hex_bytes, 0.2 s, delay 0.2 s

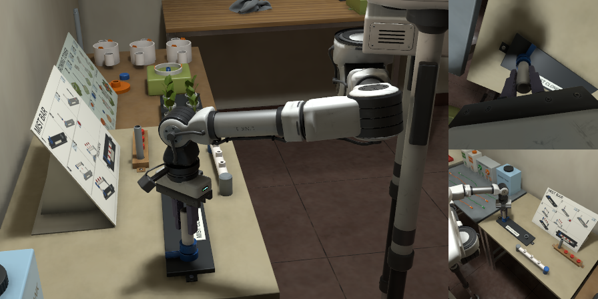R -98 712 1072, 0 100 1, -79 0 61, 24. Base. Camera 803, -1 45 89, 100 3 0

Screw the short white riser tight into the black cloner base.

8067FF8017FC7FCD4FD1C800800800
